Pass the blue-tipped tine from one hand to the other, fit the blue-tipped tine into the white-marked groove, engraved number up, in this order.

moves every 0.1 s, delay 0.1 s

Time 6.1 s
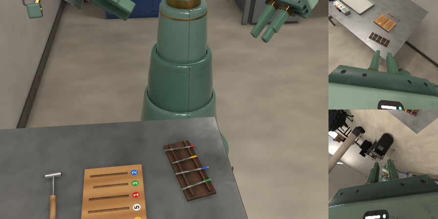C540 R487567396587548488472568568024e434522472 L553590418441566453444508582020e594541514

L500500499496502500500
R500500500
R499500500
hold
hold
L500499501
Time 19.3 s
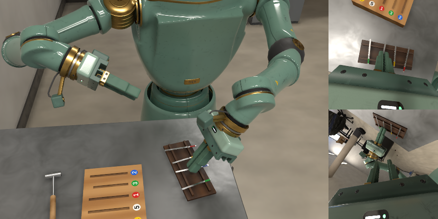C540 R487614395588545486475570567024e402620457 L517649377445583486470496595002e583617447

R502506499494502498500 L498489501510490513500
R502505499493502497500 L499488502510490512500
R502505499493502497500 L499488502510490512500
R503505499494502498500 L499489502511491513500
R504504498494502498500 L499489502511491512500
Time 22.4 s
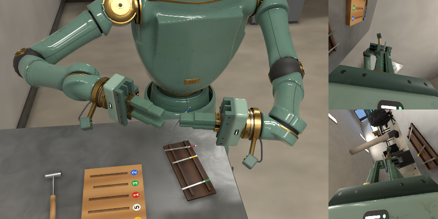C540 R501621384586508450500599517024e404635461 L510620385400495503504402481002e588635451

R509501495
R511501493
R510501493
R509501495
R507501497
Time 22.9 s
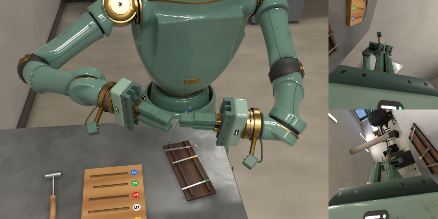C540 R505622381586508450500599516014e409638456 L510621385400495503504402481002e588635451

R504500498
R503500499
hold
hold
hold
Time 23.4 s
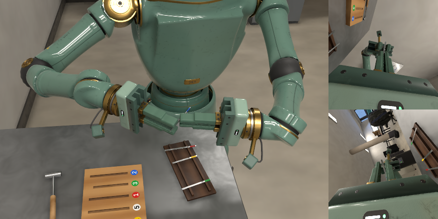C540 R507622380586508450500599516014e410639455 L510621385400495503504402481002e588635451

R500499501500500500486
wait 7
R500499501
hold
hold
L499499501500500500527
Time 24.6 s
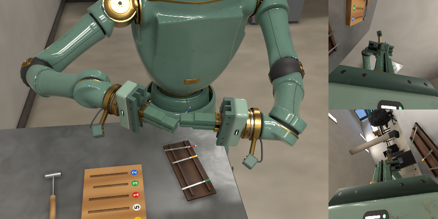C540 R507622380586508450500599516003e410639455 L510621385400495503504402481002e588635451

hold
hold
R500499501
R496499502501500501500 L507500500500500500511
R490499503503501502500 L518500500e507505503
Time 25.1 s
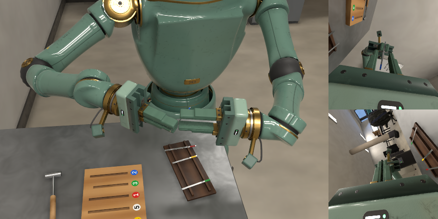C540 R507622380586509450500599517003e410638455 L511621385400495503504402481040e588635451

R486500501506501504500 L530500501500500500515e512508504
R482502496511502508500 L539500501e516509505
R481504491514502510500 L543501501500500500504e519507505
R482504488515503511500 L539500502e520503505
R482504487515504511500 L531499503e515501504
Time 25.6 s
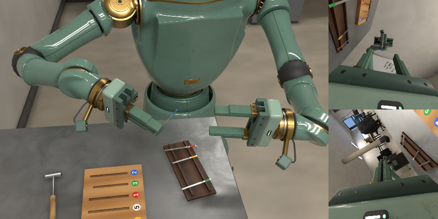C540 R497624377581531451487592537003e407629454 L531621385400495503504402481059e598639453

R483504486515504511500 L522499502e507501502
R484505485515504511500 L513499501e502501501
R484505485515505511500 L505499501
R484504486514506512500 L501499501
R483504485513506512500 L500499501
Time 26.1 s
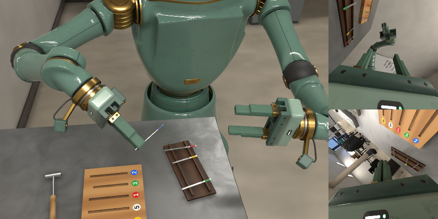C540 R488627368568560457475573563003e412621445 L537621385400495503504402481059e600639454

R484505485513507512500
R484505485513507512500
R484505485513507512500
R484506485512508513500
R484507485511509513500
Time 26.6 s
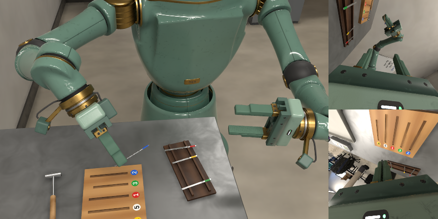C540 R479630360547583468471548583003e422613435 L537621385400495503504402481059e600639454

R485508486511509513500
R485509486511508513500
R485511487510508513500
R486513489510509513500
R488516490509510514500
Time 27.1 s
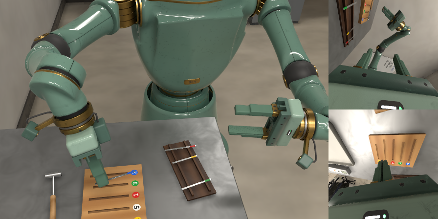C540 R471636352521596483477522595003e437605427 L537621385400495503504402481059e600639454

R491517493508509514500
R494515497507507512500
R495513499505505509500
R497509500503504506500
R499505501502503504500
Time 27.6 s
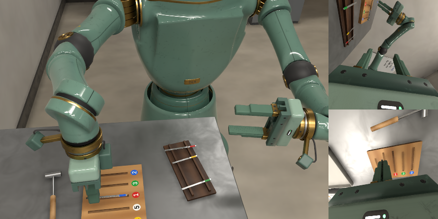C540 R467644350501600494486506599003e450603423 L537621385400495503504402481059e600639454

hold
hold
hold
R500504501
R500509501
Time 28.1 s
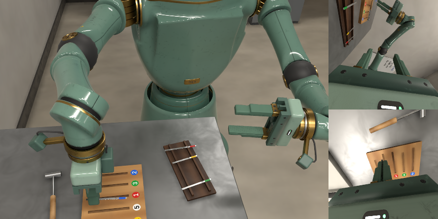C540 R467646350499600495487505599003e451603422 L537621385400495503504402481059e600639454

R500510501
R500509501
R500509501
R500509500
R500507500500499499500
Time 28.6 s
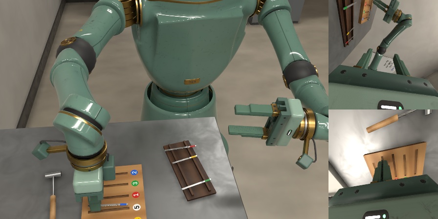C540 R467651350499600495487505599003e450607423 L537621385400495503504402481059e600639454

R500505501
R500503501500500500500
R500502501
hold
hold
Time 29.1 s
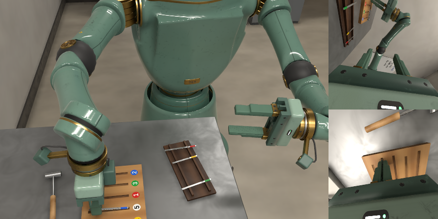C540 R467654350500600495487505599003e450608423 L537621385400495503504402481059e600639454

hold
hold
hold
R501499500
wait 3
R499499501500500500511
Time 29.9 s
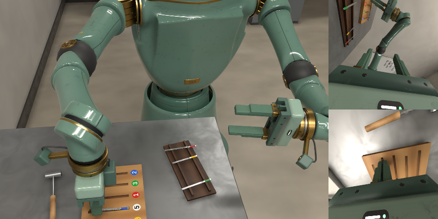C540 R468654350500600495487505599003e450608423 L537621385400495503504402481059e600639454

hold
hold
hold
R500495501
R501487501
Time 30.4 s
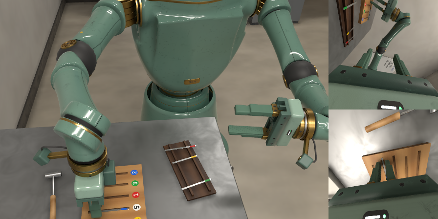C540 R467653350500600495487505599014e450607423 L537621385400495503504402481059e600639454

R505476502500500500530
R512465503
R515462504500500500538
R516469505
R512480504
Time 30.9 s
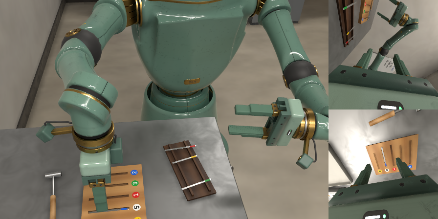C540 R473637352500600495487505599070e455599422 L537621385400495503504402481059e600639454

hold
R501498501
hold
hold
hold
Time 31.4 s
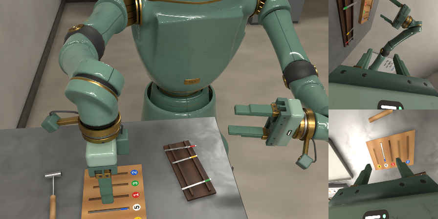C540 R475635352500600495487505599070e456598422 L537621385400495503504402481059e600639454

hold
hold
hold
hold
hold
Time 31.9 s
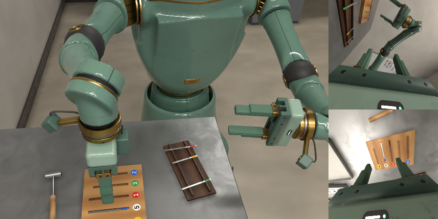C540 R475635352500600495487505599070e456598422 L537621385400495503504402481059e600639454

done
